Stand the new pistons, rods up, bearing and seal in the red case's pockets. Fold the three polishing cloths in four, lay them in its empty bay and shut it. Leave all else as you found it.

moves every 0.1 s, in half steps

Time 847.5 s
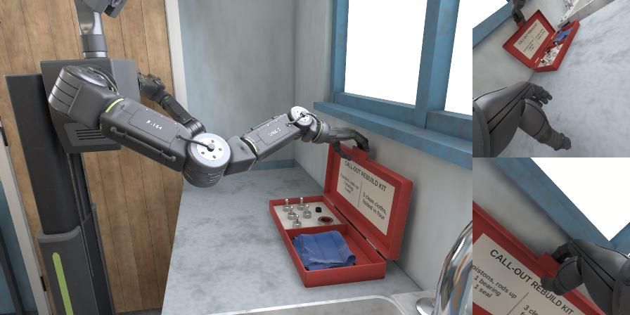C516 R583565466548587505587452508018t514529602i518558604m503561604r489562602l477568592e483548413 L477603552505600497413506549072t513503604i517418605m504418605r490418602l476418589e408519605

R486490497497500520500t500508498i500495499l500501500
R486490497497500518500t498485504i500505502m500501501r500501500l500496500
R488492497i500507502
R492494496500500506500
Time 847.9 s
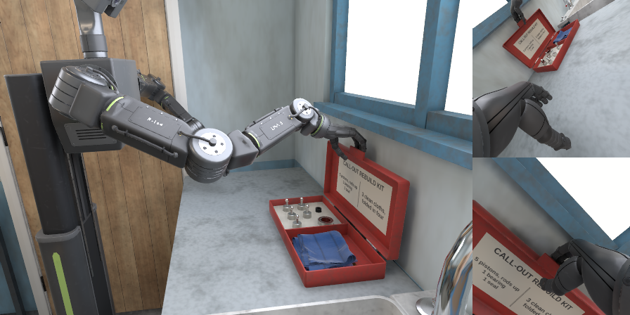C516 R580564466540592504591460509028t512520604i518562606m503561605r489562602l477565592e484545414 L477603552505600497413506549072t513503604i517418605m504418605r490418602l476418589e408519605

Ri500501500l500498500
Ri500499500
R498498498l499498500
R498498498500500500500
Rl499498499
Rl500498499
hold
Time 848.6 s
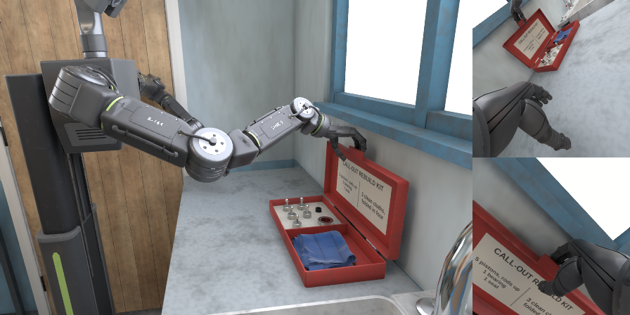C516 R581564466539592504592461509031t512517605i518561606m503561605r489562602l477563591e484545414 L477603552505600497413506549072t513503604i517418605m504418605r490418602l476418589e408519605

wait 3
R496496496
hold
Rl500498501
hold
Rl500499501
Rl500499500
